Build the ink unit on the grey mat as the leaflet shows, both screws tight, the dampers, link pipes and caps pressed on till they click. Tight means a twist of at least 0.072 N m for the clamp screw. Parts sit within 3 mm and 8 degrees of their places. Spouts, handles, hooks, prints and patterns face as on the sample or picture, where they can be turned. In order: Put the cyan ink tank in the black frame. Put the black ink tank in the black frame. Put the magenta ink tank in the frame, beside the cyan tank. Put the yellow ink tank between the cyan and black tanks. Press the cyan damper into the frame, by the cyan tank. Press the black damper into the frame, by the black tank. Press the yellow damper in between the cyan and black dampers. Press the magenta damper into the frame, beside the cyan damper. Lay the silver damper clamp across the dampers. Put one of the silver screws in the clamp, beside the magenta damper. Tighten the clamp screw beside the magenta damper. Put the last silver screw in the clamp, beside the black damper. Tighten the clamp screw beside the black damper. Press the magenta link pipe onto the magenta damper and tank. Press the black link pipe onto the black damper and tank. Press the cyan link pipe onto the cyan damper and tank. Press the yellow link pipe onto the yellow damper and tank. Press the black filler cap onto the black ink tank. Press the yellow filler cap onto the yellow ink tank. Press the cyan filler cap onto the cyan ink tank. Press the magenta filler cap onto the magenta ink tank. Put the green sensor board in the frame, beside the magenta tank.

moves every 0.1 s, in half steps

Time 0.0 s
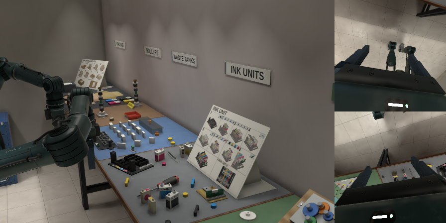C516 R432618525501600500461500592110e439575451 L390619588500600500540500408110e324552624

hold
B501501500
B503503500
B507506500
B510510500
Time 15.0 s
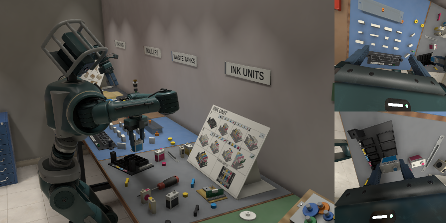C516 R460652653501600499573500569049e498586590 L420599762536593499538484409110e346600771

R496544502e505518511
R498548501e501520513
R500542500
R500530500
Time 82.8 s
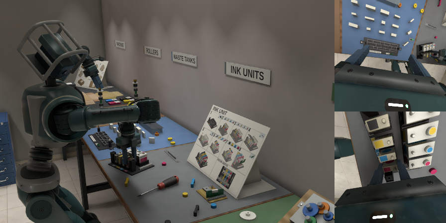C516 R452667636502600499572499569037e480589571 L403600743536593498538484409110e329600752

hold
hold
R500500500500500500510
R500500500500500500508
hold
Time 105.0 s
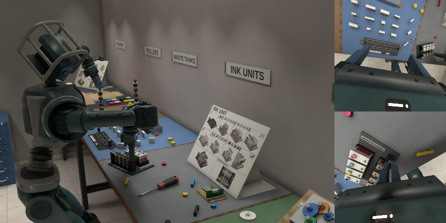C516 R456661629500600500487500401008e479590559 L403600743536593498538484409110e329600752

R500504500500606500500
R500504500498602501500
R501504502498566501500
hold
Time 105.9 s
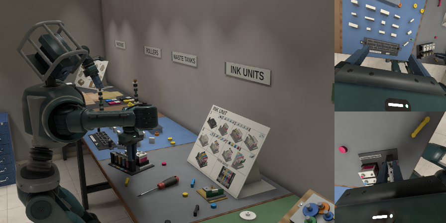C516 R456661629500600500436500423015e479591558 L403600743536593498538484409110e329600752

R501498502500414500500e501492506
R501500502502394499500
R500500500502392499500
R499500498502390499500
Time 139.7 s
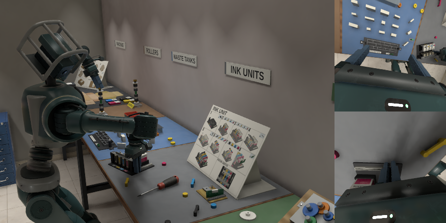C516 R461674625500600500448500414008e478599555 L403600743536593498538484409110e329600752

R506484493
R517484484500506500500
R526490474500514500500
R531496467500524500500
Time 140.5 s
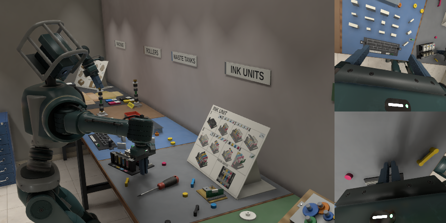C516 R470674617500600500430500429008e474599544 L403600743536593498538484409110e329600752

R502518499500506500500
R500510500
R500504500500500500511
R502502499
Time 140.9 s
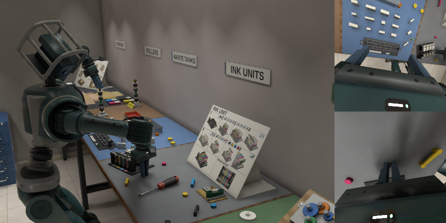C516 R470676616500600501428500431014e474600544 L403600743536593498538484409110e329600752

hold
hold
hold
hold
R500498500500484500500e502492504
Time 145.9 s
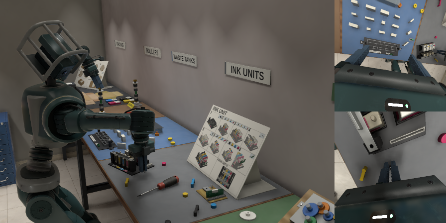C516 R468670619500600500580500560008e476592547 L403600743536593498538483409110e329600752

R489450514546500535500
R486452517556502543500
R482454519561502545500e451524419
R479454522561502545500e455524437
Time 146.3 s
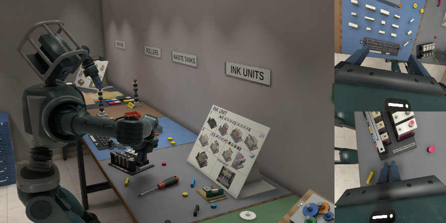C516 R465659622472589537580501559008e466596530 L403599743536593498538483409110e329600752

R472460525560500543500e462532453
R466468526560500543500e470536467
R465482524558502542500
R468492523554502539500
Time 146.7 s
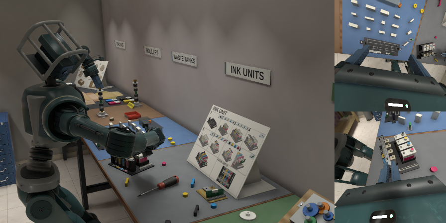C516 R458653627450553568581500559008e460603522 L403600743536593498538483409110e329600752

R479500516544502531500
R489504509531500521500
R495502504516500511500
R498500501
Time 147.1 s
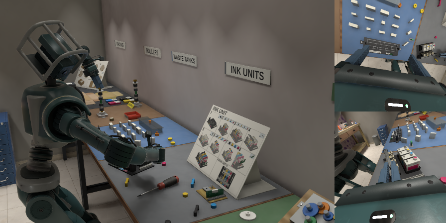C516 R455653630443526578581500559008e459610523 L403600743536593498538484409110e329600752

hold
hold
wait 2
R498502501
hold
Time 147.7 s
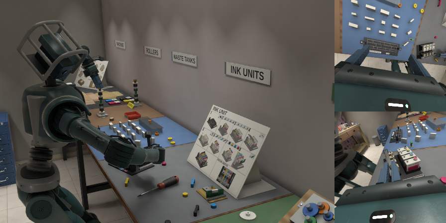C516 R455653630443526578581500559008e459610523 L403600743536593498538484409110e329600752

hold
hold
R497504499504500494500
R497510499505500487500
R499516498504500485500
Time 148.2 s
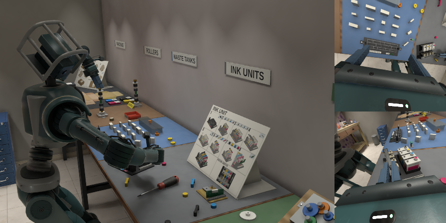C516 R455654630444527579581495559008e458611522 L403600743536593498538484409110e329600752

R499516498505500487500
R499510498503500492500
R499504498
hold
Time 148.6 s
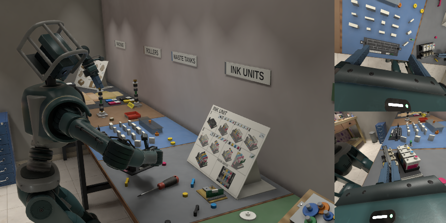C516 R454657629446528579580489559008e458611522 L403600743536593498538484409110e329600752

hold
R503502501
R503504501
R500504500
R500506500
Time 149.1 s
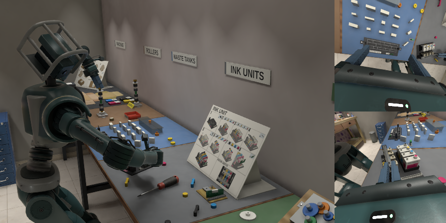C516 R455657629446528579580489559008e458611522 L403600743536593498538484409110e329600752

R500506500
R500506500
R500504500
R500504500
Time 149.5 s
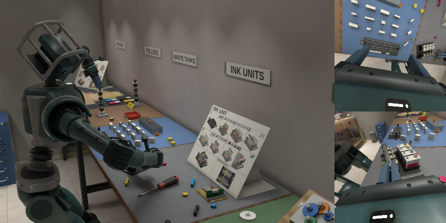C516 R455658629446528579580489559008e458612522 L403600743536593498538484409110e329600752

hold
hold
hold
R500500500500500500510
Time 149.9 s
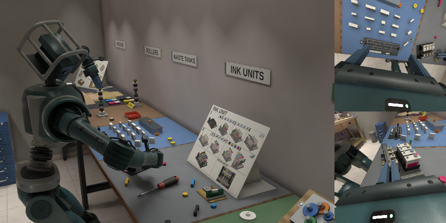C516 R455659629446528579580489559008e458612522 L403600743536593498538484409110e329600752

R500500500500500500507
hold
hold
R500494500499498498500
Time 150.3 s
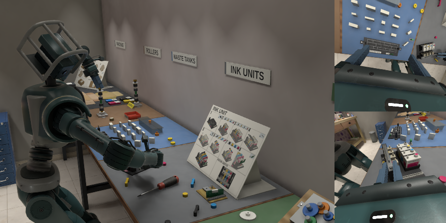C516 R455659629446529579580489559015e458612522 L403600743536593498538484409110e329600752

R500480500497494497500
R497474497492480492500
R492482492485460485500
R492492491480444478500e551478556
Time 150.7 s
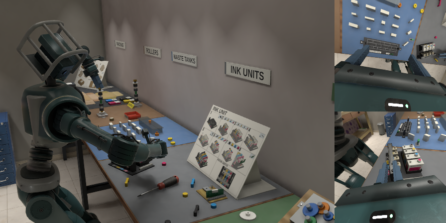C516 R454655628434539564566488575015e461610525 L403599743536593498538484409110e329600752

R494496487477436473500
R495494485479434468500
R498494486483434466500
R499494487488434464500
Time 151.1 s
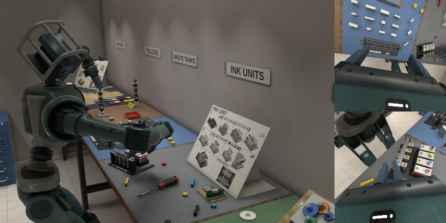C516 R453653625425563522520490597015e472604540 L403600743536593498538484409110e329600752

R500494491493434464500e534468572
R499494494497434464500e528462569
R501498497501434462500
R501500502507434462500
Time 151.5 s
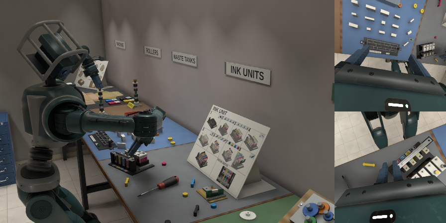C516 R453653624444582488470493595015e478598555 L403599743536593498538484409110e329600752

R502504504511434465500
R501506508516434467500
R502508510519434468500
R502510510524434470500e502482514
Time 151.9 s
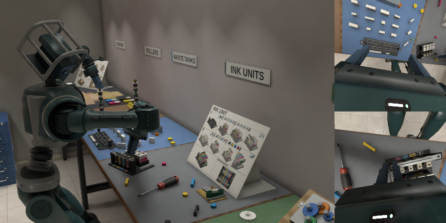C516 R454654626475594479427496569015e480594563 L403600743536593498538484409110e329600752

R504514509528434475500
R504514509530436478500
R504514509530440483500
R503516507525450487500
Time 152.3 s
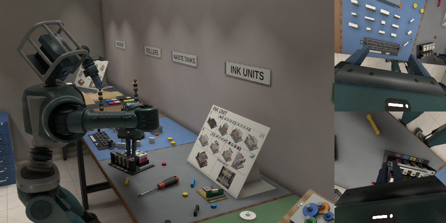C516 R455657628497600493404499528015e479593561 L403600743536593498538484409110e329600752

R502518505518466492500
R502514504512482497500
R500506500504492500500
hold
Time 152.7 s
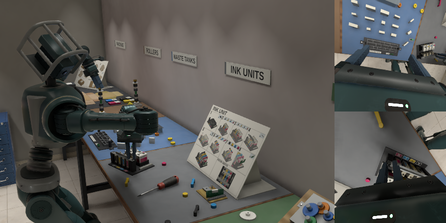C516 R455659629500600500401500515015e479595558 L403600743536593498538484409110e329600752

R500500500
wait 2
R503500501
R505502502
R504506500
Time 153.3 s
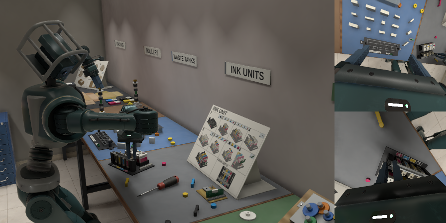C516 R456659629500600500401500516015e479595558 L403600743536593498538484409110e329600752

R502510499
hold
hold
hold
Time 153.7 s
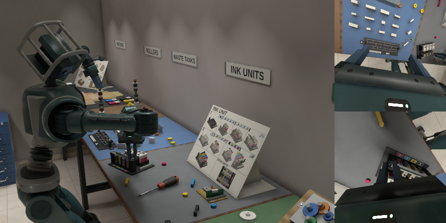C516 R456661629500600500401500516015e479596558 L403600743536593498538484409110e329600752

R500500500500500500493
hold
hold
hold
hold
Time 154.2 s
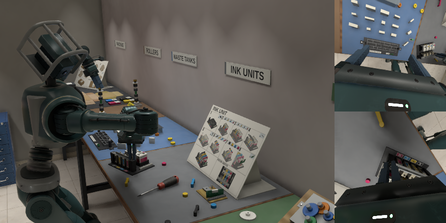C516 R456660629500600500401500516008e479596558 L403600743536593498538484409110e329600752

R500502500500500500497
R500502500500524500500
R500502500499568498500e501500502
R500502500499600498500
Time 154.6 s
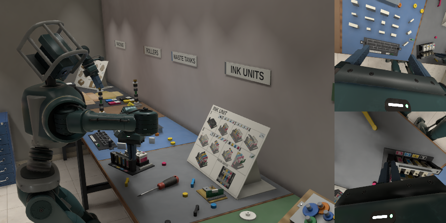C516 R456660629500600500411500546007e479596558 L403599743536593498538484409110e329600752

R500502500500610500500
R500502500498610501500e502500499
R500502500498610501500
R500502500498612501500
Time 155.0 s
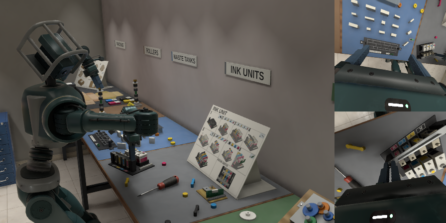C516 R456661629500600500472500596007e479596558 L403600743536593498538484409110e329600752

R500502500500612500500
R500502500499612498500
R500502500497610499500
R500502500498610501500e500504500
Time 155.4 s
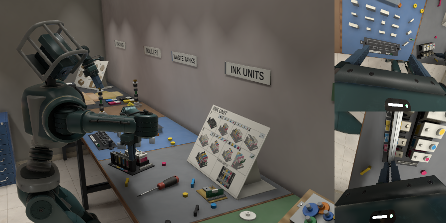C516 R456661629500600499550500587007e479598558 L403600743536593498538484409110e329600752

R500502500498612501500
R500502500498612501500
R500502500498612501500
R500502500500610500500e499502498
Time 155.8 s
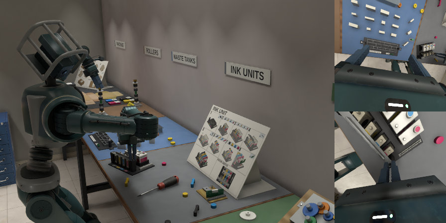C516 R456661629499600500597501523007e479600557 L403600743536593498538484409110e329600752

R500502500497610499500
R500502500498612501500
R500502500498612501500
R500502500500610500500
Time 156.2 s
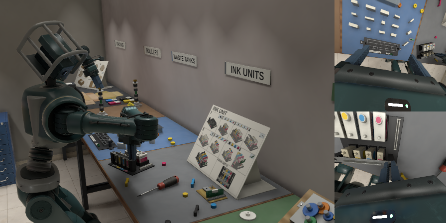C516 R456661629499600500583500445007e478601557 L403599743536593498538484409110e329600752

R500502500497610499500
R500502500497612499500e501504497
R500502500498612501500
R500502500500612500500
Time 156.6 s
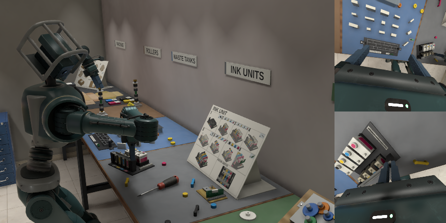C516 R456661629499600500517500401007e478602557 L403599743536593498538484409110e329600752

R498502501498610501500
R498502501497610499500e502504499
R498502501497610499500
R498502501498586501500
